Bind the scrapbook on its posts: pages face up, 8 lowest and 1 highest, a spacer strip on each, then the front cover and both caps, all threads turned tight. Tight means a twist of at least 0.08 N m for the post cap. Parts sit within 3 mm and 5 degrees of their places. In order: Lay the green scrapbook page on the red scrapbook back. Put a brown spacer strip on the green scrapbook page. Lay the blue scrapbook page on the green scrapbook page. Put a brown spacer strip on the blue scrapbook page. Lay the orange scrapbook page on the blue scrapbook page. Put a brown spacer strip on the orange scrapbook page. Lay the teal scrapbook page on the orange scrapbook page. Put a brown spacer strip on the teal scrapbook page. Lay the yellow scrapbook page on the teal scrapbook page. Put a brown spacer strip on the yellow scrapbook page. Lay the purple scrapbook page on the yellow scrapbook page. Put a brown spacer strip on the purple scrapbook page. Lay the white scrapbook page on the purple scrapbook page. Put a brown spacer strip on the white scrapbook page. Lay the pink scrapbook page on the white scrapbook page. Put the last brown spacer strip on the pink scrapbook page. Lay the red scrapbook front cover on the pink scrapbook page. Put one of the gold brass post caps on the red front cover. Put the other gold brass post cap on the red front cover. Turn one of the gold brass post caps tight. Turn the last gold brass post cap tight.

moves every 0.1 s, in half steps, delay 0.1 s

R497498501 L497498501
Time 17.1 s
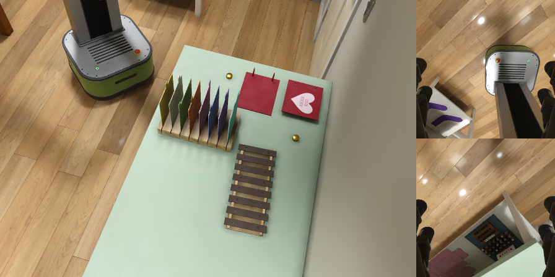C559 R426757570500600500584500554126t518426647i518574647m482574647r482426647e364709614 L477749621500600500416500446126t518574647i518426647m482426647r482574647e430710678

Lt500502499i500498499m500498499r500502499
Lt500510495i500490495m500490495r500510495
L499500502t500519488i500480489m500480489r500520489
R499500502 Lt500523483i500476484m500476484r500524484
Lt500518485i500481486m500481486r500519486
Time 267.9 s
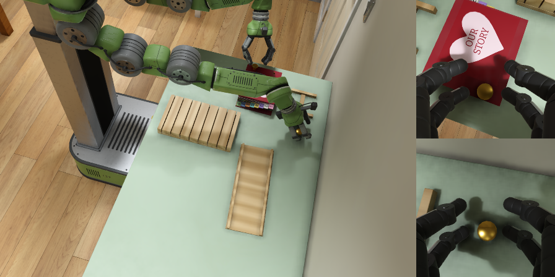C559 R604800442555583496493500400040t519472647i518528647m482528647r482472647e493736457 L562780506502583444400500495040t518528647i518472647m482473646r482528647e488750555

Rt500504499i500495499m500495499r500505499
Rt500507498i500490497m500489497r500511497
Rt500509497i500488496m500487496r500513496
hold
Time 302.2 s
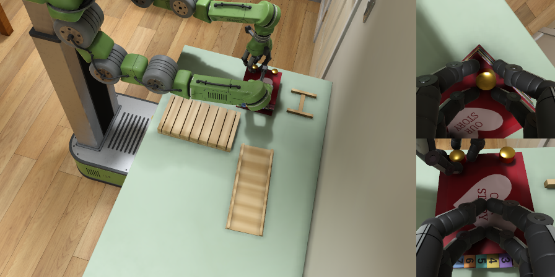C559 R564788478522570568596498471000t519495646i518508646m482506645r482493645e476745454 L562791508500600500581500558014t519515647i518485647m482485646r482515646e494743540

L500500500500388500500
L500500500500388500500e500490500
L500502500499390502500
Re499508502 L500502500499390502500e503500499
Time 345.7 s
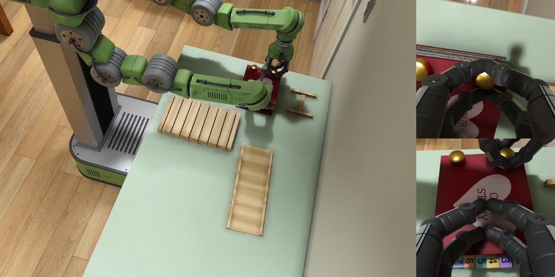C559 R564788478522571567596498471000t519495646i518508646m482505645r482492645e476744454 L581791502499600500597501475000t519503645i518494647m482495646r482505646e513745533

L501500498500598500500t499478486i500536475m500533477r500466476
L501502498500558500500t499486491i500526484m500523486r500476485
Lt499501498i500506495m500504496r500496496
L500500500500502500500t500511501i500492499m500491500r500509500
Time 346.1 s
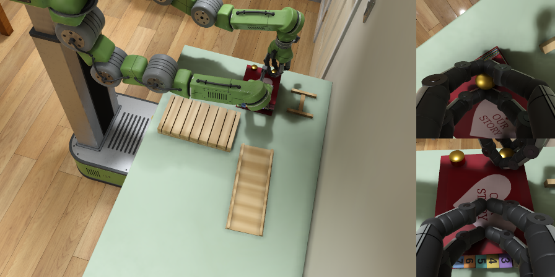C559 R564788478522571567596498471000t519495646i518508646m482505645r482492645e476744454 L581791502500600501562501422000t519503645i518494647m482495646r482505646e513746533

Lt500510501i500491500m500490501r500510501
hold
Lr500504501
hold
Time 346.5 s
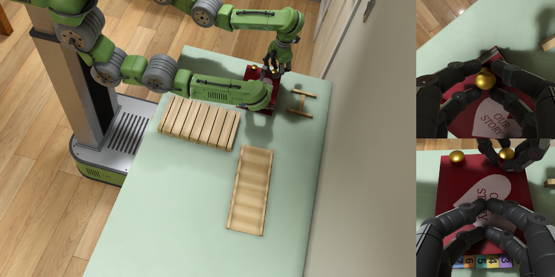C559 R564788478522570567596498471000t519495646i518508646m482505645r482492645e476744454 L581791502500600501561501421011t519514646i518487646m482487646r482514647e513746533

L500502500500490500500
L500502500500450500500
L500500500500410500500
L499500502500392500500
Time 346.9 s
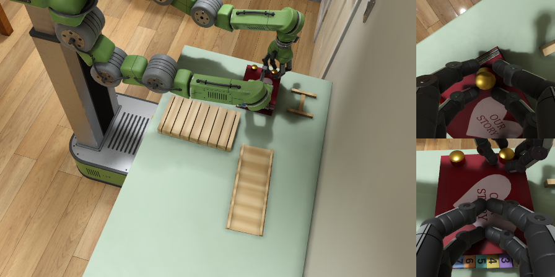C559 R564788478522570568596498471000t519495646i518508646m482505645r482492645e476744454 L581791502500600501573500432013t519515646i518485646m482485647r482514647e513746533

L499500502500388500500
L500500500500390500500
L500502500500390500500
L500500500501390498500
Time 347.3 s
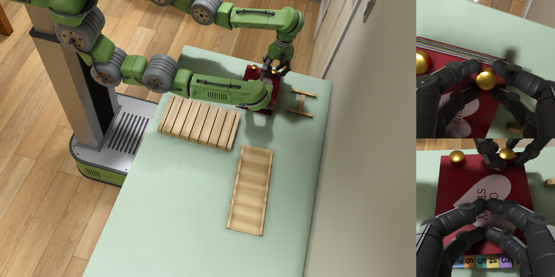C559 R564788478522570567596498471000t519495646i518508646m482505645r482492645e476744454 L581791502500600500600500508013t519515646i518485646m482485647r482514647e512744533

L500500500501390498500
L500500500500390500500
L500500500500388500500
L500502500500390500500
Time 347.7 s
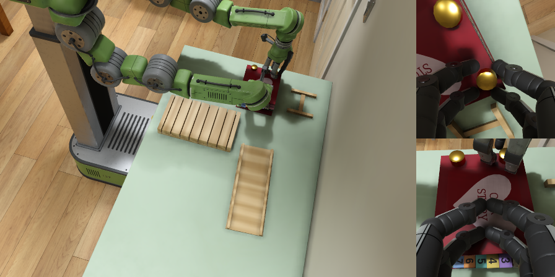C559 R564788478522570568596498471000t519495646i518508646m482505645r482492645e476744454 L581791502500600501561499579013t519515646i518485646m482485647r482514647e511740533

L500502500500390500500
L501500503500390500500
L500500500500390500500
L500502500501390498500
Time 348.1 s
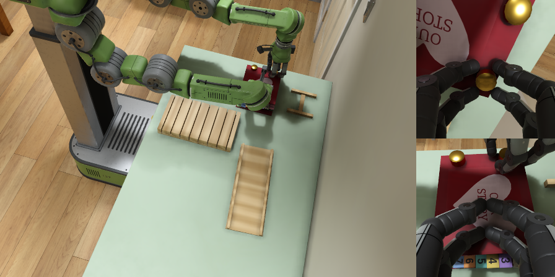C559 R564788478522570568596498471000t519495646i518508646m482505645r482492645e476744454 L581791502500600501482499598013t519515646i518485646m482485647r482514647e511736534

L500500500501390498500
L500500500500390500500
L500500500498390499500
L502500501500390500500
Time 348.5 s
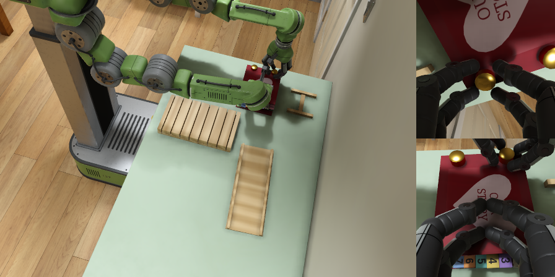C559 R564788478522570567596498471000t519495646i518508646m482505645r482492645e476744454 L581791502500600501415499553013t519515646i518485646m482485647r482514647e511730533

L502500501500390500500
L500500500501388498500
L498502499501388498500
L500500500500390500500
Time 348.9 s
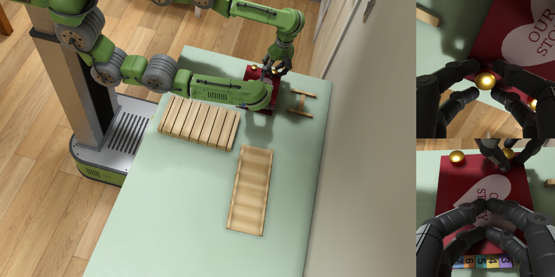C559 R564788478522570568596498471000t519495646i518508646m482505645r482492645e476744454 L581791502500600501404500472013t519515646i518485646m482485647r482514647e511726534

L502500501500390500500
L501500503500390500500
L500502500500390500500
L500502500501390498500
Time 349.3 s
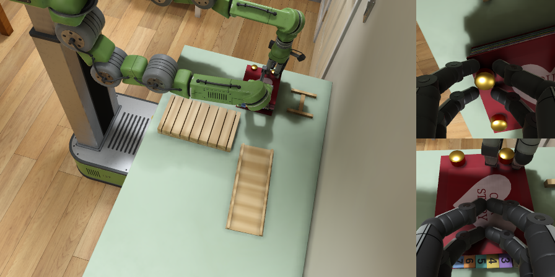C559 R564788478522570568596498471000t519495646i518508646m482505645r482492645e476744454 L581791502499600500456500410013t519515646i518485646m482485647r482514647e511726534

L500500500501400498500
L500500500500440500500
hold
hold
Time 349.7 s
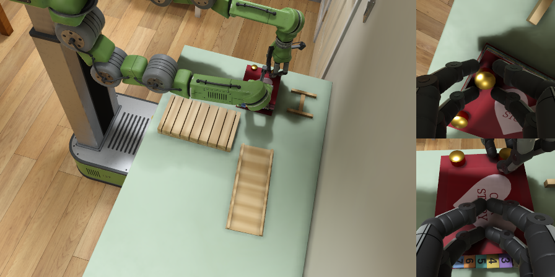C559 R564788478522570567596498471000t519495646i518508646m482505645r482492645e476744454 L581791502500600500522500402013t519515646i518485646m482485647r482514647e511726534

hold
L500500500500500500500
Lt500501500i500499500m500499500r500502500
Re500508500 L500502500e500512500
L500504500r500501500e500514500
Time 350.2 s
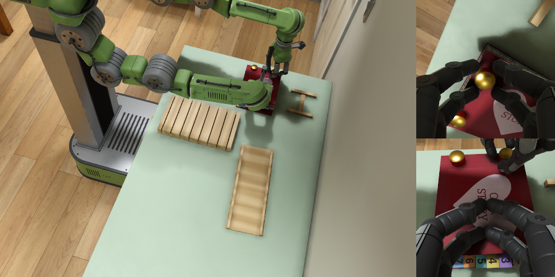C559 R564788478522570568596498471000t519495646i518508646m482505645r482492645e476744454 L581791502500600500523500403014t519515646i518485646m482485647r482515647e511726534

Le500506500
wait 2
Lt500497500i500503500m500503500r500496500
Lt500496500i500504500m500505500r500495500
Lt500496500i500504500m500505500r500495500
Lt500496500i500505500m500505500r500495500
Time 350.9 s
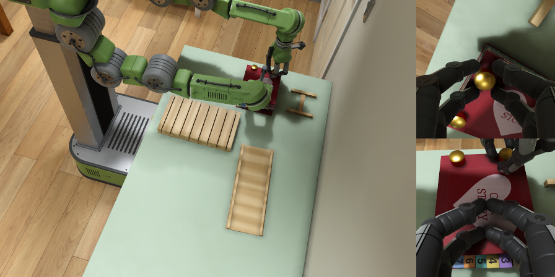C559 R564788478522570567596498471000t519495646i518508646m482505645r482492645e476744454 L581791502500600500523500403011t519513646i518486646m482486647r482513647e511728534

Lt500496500i500505500m500505500r500495500
Lt500496500i500505500m500505500r500495500
Lt500496500i500505500m500505500r500495500
Lt500496501i500505500m500504500
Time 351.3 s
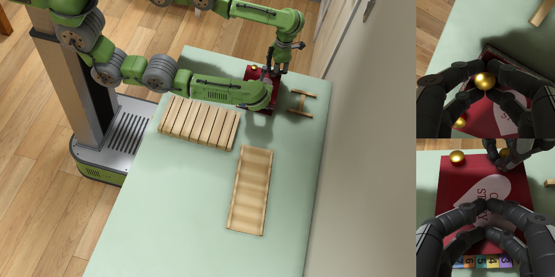C559 R564788478522570567596498471000t519495646i518508646m482505645r482492645e476744454 L581791502500600500523500403001t519508646i518491647m482492647r482508647e511728534

Lt500494497i500510495m500510495r500490495
Lt500484491i500524486m500525486r500475486
Lt500476485i500536476m500536476r500464476
Lt500478488i500532480m500533479r500467479
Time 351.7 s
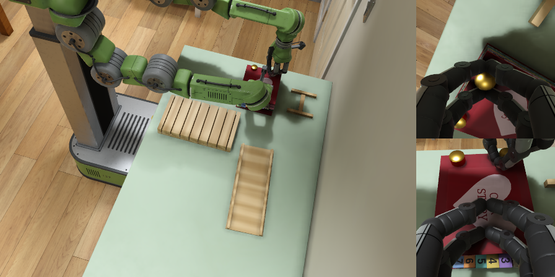C559 R564788478522571567596498471000t519495646i518508646m482505645r482492645e476744454 L581791502500600500523500403000t519505646i518494646m482494646r482505646e511728534

L498500499500510500500r500469480
L498500499500550500500r500468479
L500500500500590500500t499479487i500533479m500533478
L500500500500608500500t499477485i500536475m500536475r500465475
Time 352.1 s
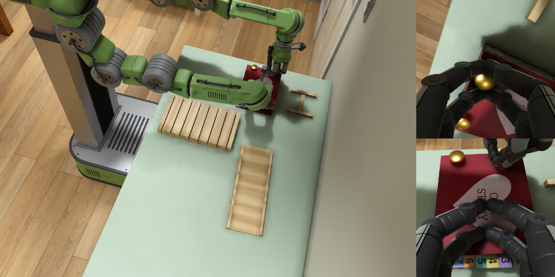C559 R564788478522571567596498471000t519495646i518508646m482505645r482492645e476744454 L581791502500600500507500400000t519504646i518494646m482495646r482505646e511729534

L500500500500612500500
L500500500500610500500i500536476
L500500500500610500500
L500500500499612502500
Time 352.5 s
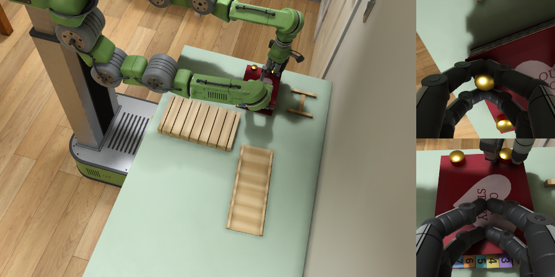C559 R564788478522571567596498471000t519495646i518508646m482505645r482492645e476744454 L581791502500600501432501427000t519504645i518494646m482495646r482505646e511733534

L500500500499612502500
L500500500500610500500
L500500500500610500500
L500500500500610500500
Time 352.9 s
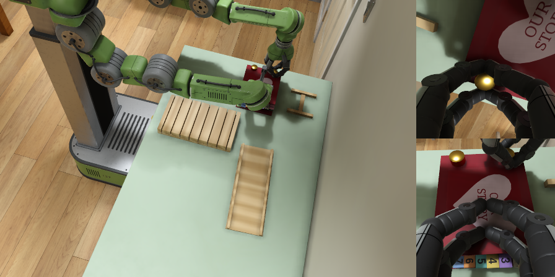C559 R564788478522571567596498471000t519495646i518508646m482505645r482492645e476744454 L581791503500600500400500502000t519504645i518494646m482495646r482505646e511736534

L501500498500610500500
L501500498500610500500
L501500498500610500500
L498500499500612500500
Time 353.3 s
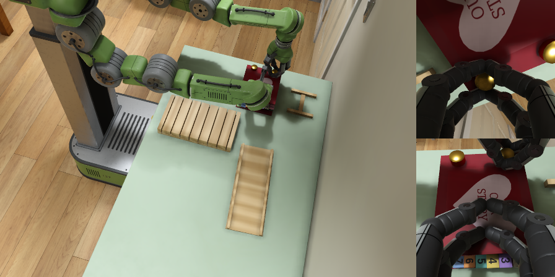C559 R564788478522571567596498471000t519495646i518508646m482505645r482492645e476744454 L581791502500600500434500575000t519504646i518494646m482495646r482505646e511740534

L498500499500612500500
L500500500499610502500
L500500500499610502500
L498500499500610500500
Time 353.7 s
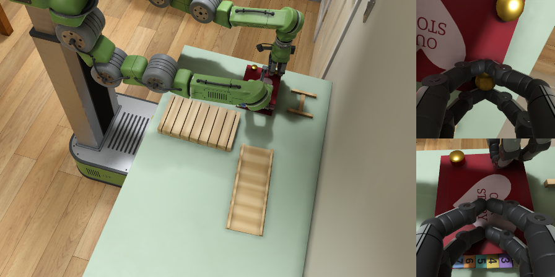C559 R564788478522571567596498471000t519495646i518508646m482505645r482492645e476744454 L581791503500600499512501599000t519504646i518494646m482495646r482505646e512742534

L499500497500610500500
L499500497500610500500
L498500499500610500500
L500500500500610500500
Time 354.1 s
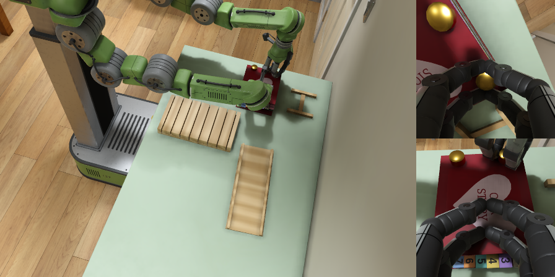C559 R564788478522571567596498471000t519495646i518508646m482505645r482492645e476744454 L581791502499600500582501558000t519504646i518494646m482495646r482505646e512744533

L502500501500610500500
L500500500500612500500
L500500500500610500500
L501500498500610500500
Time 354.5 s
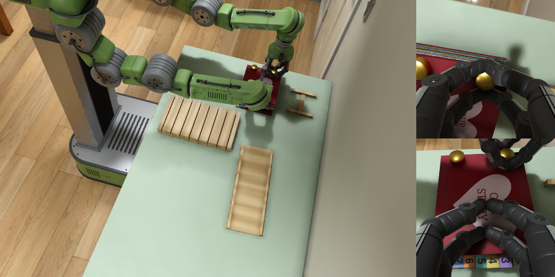C559 R564788478522571567596498471000t519495646i518508646m482505645r482492645e476744454 L581791502499600500597501478000t519504645i518494646m482495646r482505646e513746533

L501500498500600500500t500478486i500535476m500535476r500465476
L500500500498560499500t500486491i500525485m500524485r500476485
Lt500501498i500505496m500504496r500496496
L500500500500502500500t499510501i500492500m500491500r500509500
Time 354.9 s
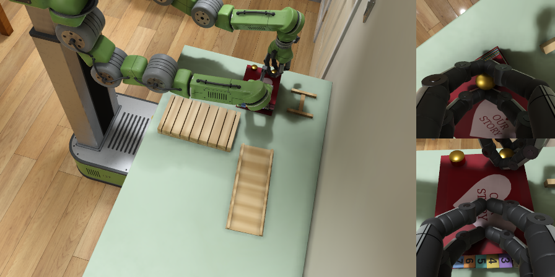C559 R564788478522571567596498471000t519495646i518508646m482505645r482492645e476744454 L581791503500600500562500422000t519504645i518494646m482495646r482505646e513747533

Lt499510501i500491500m500490500r500510500
Li500491501m500492501r500508501
L500502500
hold
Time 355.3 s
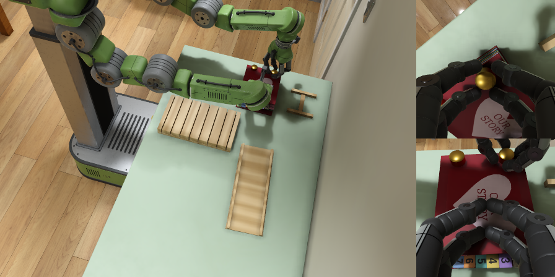C559 R564788478522570567596498471000t519495646i518508646m482505645r482492645e476744454 L581791502500600500562500421012t518514646i518487646m482487646r482513646e513747533

L500502500500490500500
L500500500500450500500
L500500500500410500500
L499500502500392500500
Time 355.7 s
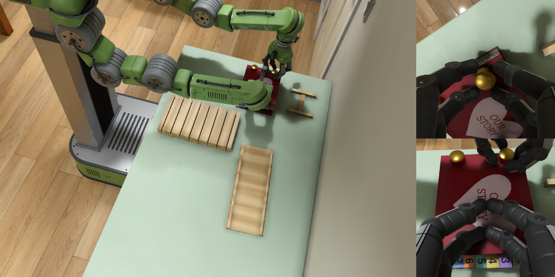C559 R564788478522570567596498471000t519495646i518508646m482505645r482492645e476744454 L581791502500600500574500432015t518515646i518485647m482485646r482514646e513747533

L499502502500390500500
L500500500500390500500
L500502500500390500500
L500500500500390500500
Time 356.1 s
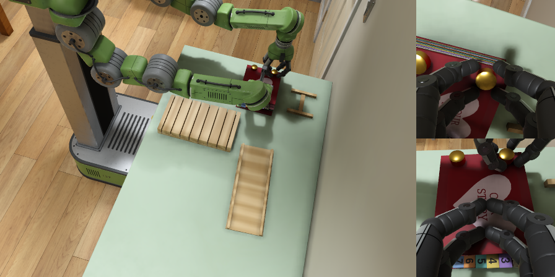C559 R564788478522570567596498471000t519495646i518508646m482505645r482492645e476744454 L581791502500600500600500508015t518515646i518485646m482485646r482514646e512745533

L500500500499390502500
L500502500500390500500
L500500500500390500500
L500500500500390500500
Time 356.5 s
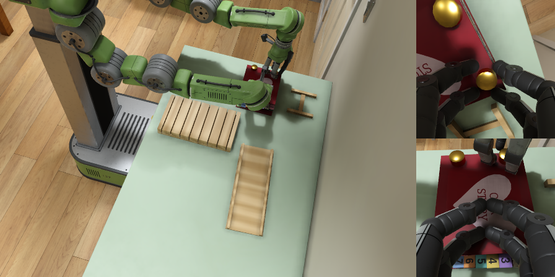C559 R564788478522570567596498471000t519495646i518508646m482505645r482492645e476744454 L581791502500600500561500579014t518515646i518485646m482485646r482514646e512742534

L499502502500390500500
L500502500500390500500
L500500500500390500500
L500500500500390500500
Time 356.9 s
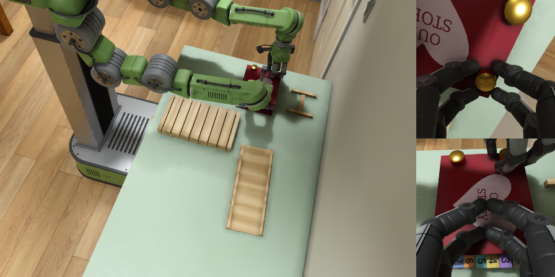C559 R564788478522571567596498471000t519495646i518508646m482505645r482492645e476744454 L581791502500600500483500598014t518515646i518485646m482485646r482514646e511737534

L500500500500390500500
L502500501500390500500
L502500501500390500500
L500502500500390500500
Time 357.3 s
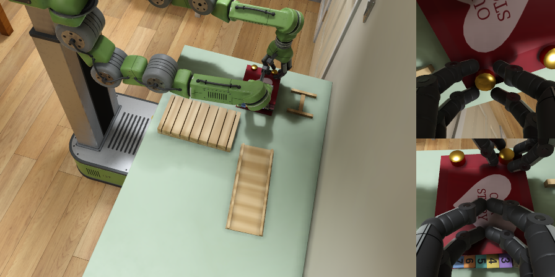C559 R564788478522570567596498471000t519495646i518508646m482505645r482492645e476744454 L581791502500600500416500554015t518515646i518485646m482485646r482514646e511732534

L500502500500390500500
L500500500500390500500
L500500500500390500500
L500500500500390500500
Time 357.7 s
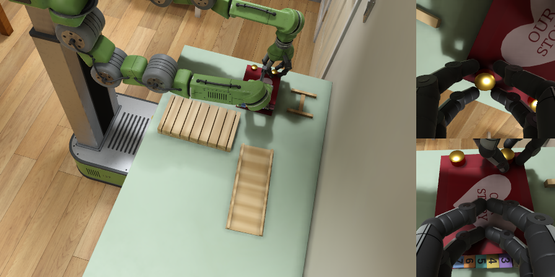C559 R564788478522570567596498471000t519495646i518508646m482505645r482492645e476744454 L581791502500600500404500473014t518515646i518485646m482485646r482514646e511727534

L500500500500390500500
L500502500501390498500
L500502500501390498500
L500500500500390500500
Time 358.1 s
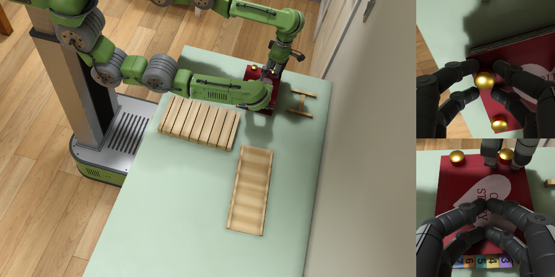C559 R564788478522570567596498471000t519495646i518508646m482505645r482492645e476744454 L581791502500600500455500411015t518515646i518485646m482485646r482514646e511727534

L501500503500402500500
L501500503500440500500
L500502500
hold
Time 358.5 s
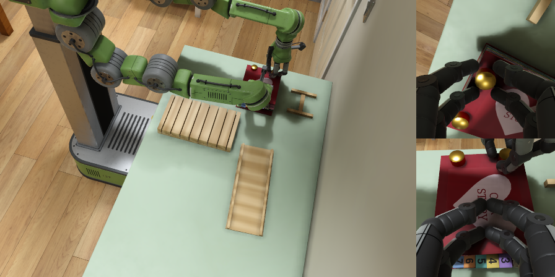C559 R564788478522570567596498471000t519495646i518508646m482505645r482492645e476744454 L581791502500600500520500402015t518515646i518485646m482485646r482514646e511727534

hold
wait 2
Lt500496500i500505500m500504500r500496500
hold
Lt500496500m500505500r500496500
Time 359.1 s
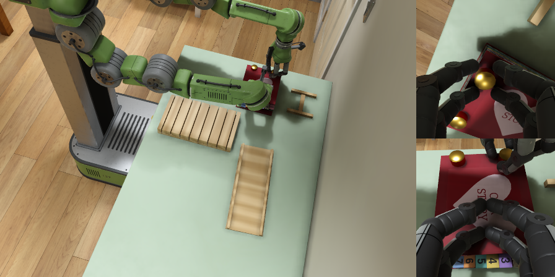C559 R564788478522570567596498471000t519495646i518508646m482505645r482492645e476744454 L581791502500600500521500402013t518514646i518485647m482486646r482514646e511727534

Lt500496500i500505500m500505500r500496500
Lt500496500i500500499m500505500r500496500
Lt500496500i500499500m500505500r500496500
Lt501500500i500499500m500504500r500495500
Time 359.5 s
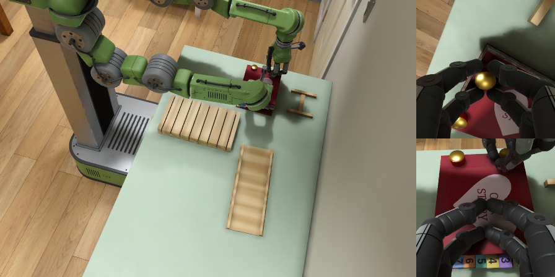C559 R564788478522571567596498471000t519495646i518508646m482505645r482492645e476744454 L581791502500600500521500402004t518509646i518489647m482492647r482509646e511727534

Lt500495498i500509497m500507497r500493497
Lt500493497i500513495m500511495r500490495
Lt500492497i500513495m500512494r500489494
L500500500500528500500t500493497i500511496m500513494r500488495
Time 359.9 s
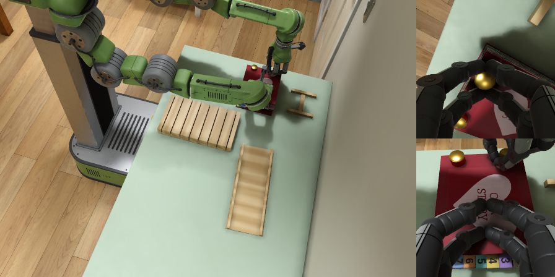C559 R564788478522570567596498471000t519495646i518508646m482505645r482492645e476744454 L581791502500600500521500402000t518506646i518493645m482494646r482506646e511727534

L500500500500572500500t500492496i500512495m500514493r500487494
L500500500500600500500t500491496i500513494m500515493r500486493
L500500500500608500500i500515493m500516492r500484492
L500500500500610500500t500490495i500516492m500517491r500483491
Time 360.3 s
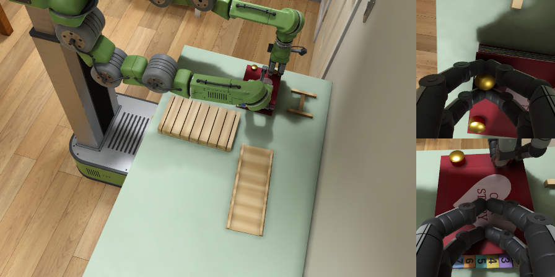C559 R564788478522571567596498471000t519495646i518508646m482505645r482492645e476744454 L581791502500600500476500403000t519505645i518494645m482495646r482506646e511729534

L500500500499610502500t500489494i500517491m500519490r500482490
L500500500499608502500t500488494i500518491r500480490
L500500500500608500500t500487494i500519490m500521489r500479489
L500500500500610500500t500487493i500521489m500522488r500478488
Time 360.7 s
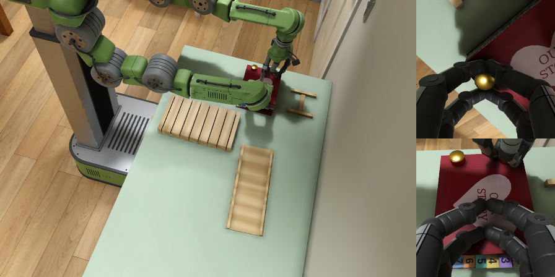C559 R564788478522571567596498471000t519495646i518508646m482505645r482492645e476744454 L581791502500600500412500452000t519505645i518494645m482495646r482506646e511733534

L500500500500610500500t500486492i500522488m500523487r500477487
L500500500500580500500t500490494i500517491m500518490r500482490
L500500500500536500500t500503498i500502497m500502496r500497496
Lt500516501i500486501m500485500r500514500e510540495
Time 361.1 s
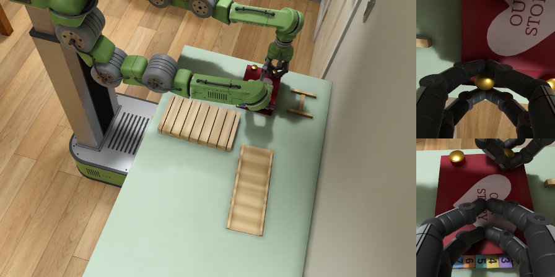C559 R564788478522571567596498471000t519495646i518508646m482505645r482492645e476744454 L581791503500600500403500524000t519504645i518494645m482495646r482506646e511736534

Lt500519502i500481502m500480501r500519501e510538495
Li500481502m500481502e510538495
L500502500i500490501m500490501
hold
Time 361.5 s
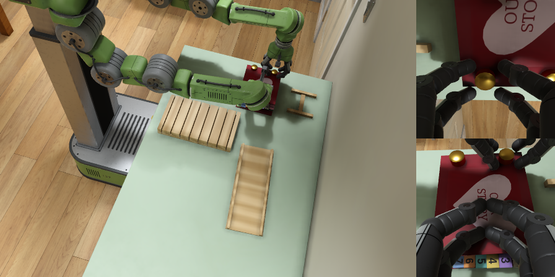C559 R564788478522570567596498471000t519495646i518508646m482505645r482492645e476744454 L581791502500600500404500528028t519523647i518479646m482479646r482521646e511736534

hold
hold
L500502504502500501500
L503502510t499501499
L505502515504500500500
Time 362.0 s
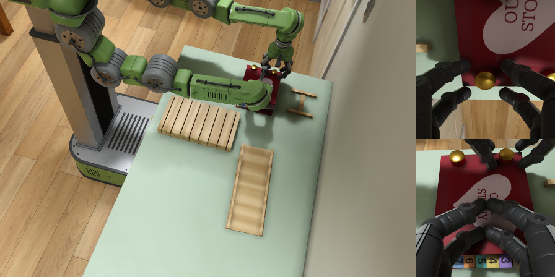C559 R564788478522570567596498471000t519495646i518508646m482505645r482492645e476744454 L581791503500600501404500528033t519524647i518475646m482475647r482525647e511736534

L504502517507500498500t500496500i500503500m500503500r500497500
L503502514507500498500i500504500m500505500r500495500
L504502512i500504500m500505500
L502502507503500499500t500495500i500504500m500505500r500495500
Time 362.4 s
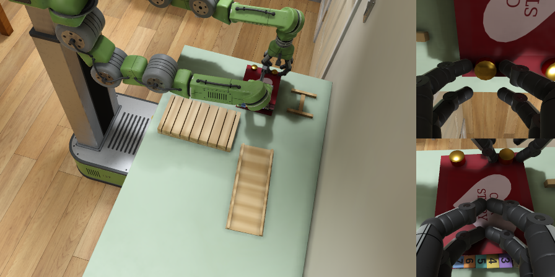C559 R564788478522570567596498471000t519495646i518508646m482505645r482492645e476744454 L582791506501600505404500528027t519521647i518478646m482478647r482522647e511736534

Lt500495500i500504500m500505500r500495500
Lt500495500i500504500m500505500r500495500
Lt500499500i500499500m500505500r500495500
Li500499500m500505500r500495500
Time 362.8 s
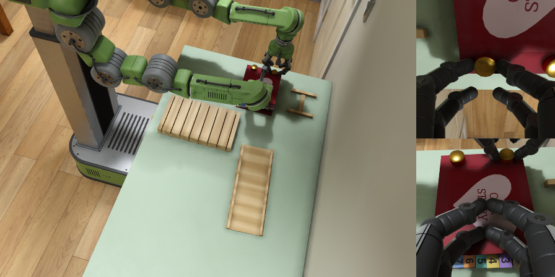C559 R564788478522570567596498471000t519495646i518508646m482505645r482492645e476744454 L582791507502600506404500528022t519518647i518480647m482484647r482516647e511736534

L501504498500502500500t500500499m500505500r500495500
R494530504 L503504499500512500500m500505500r500495500
L505504498500524500500m500505500r500495500
L506502496500540500500m500505500r500495500
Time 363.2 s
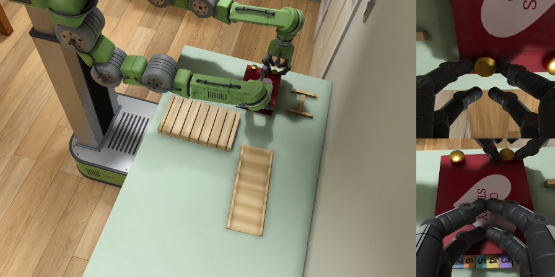C559 R564788478522571567596498471000t519495646i518508646m482505645r482492645e476744454 L582791507502600506406500534024t519519646i518479646m482489647r482511647e511737534

L507502494500554500500m500505500r500495500
L507502494500558500500t500498499i500503499m500503498r500497498
L507502494500558500500t500492498i500511497m500510495r500490495
L507502494500558500500t500487496i500518494m500516491r500484491
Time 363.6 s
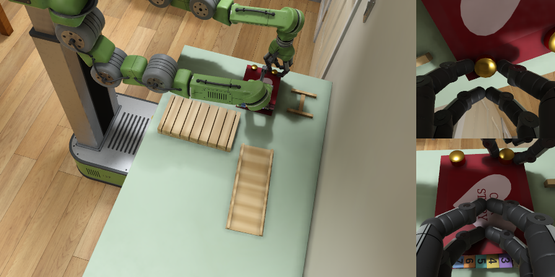C559 R564788478522571567596498471000t519495646i518508646m482505645r482492645e476744454 L584791506504600504426500567023t519519646i518480646m482493646r482507646e511738534

L507502494500558500500t500487495i500519493m500518491r500483491
L507502494500558500500t500486495i500519493m500518491r500482491
L505502493500556500500
L505502491500556500500t499487495i500518493
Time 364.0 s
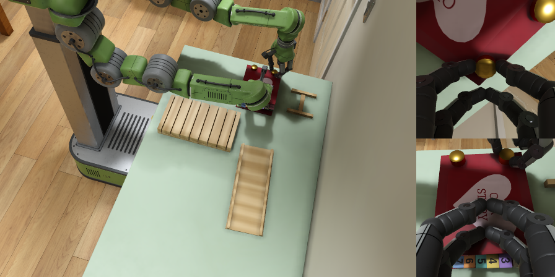C559 R564788478522571567596498471000t519495646i518508646m482505645r482492645e476744454 L585791504505600502462500592019t519517646i518482646m482495645r482505645e512740534

L503502491500558500500
L502502490500558500500
L502502490500558500500
L501502492500558500500
